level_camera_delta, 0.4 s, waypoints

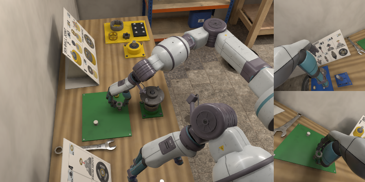R -83 1017 798, -2 100 -1, -100 -2 5, 27, tips 21 33 153, 34 80 155, 9 80 154. L 62 698 311, 0 100 0, 96 0 30, 119, tips 21 14 152, 30 -130 154, 6 -130 154. Base. Camera 1876, 1 76 66, 100 -1 0

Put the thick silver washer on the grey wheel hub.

R526410501500501500485t501512497i499494498m500495498 L500500500 B500500500
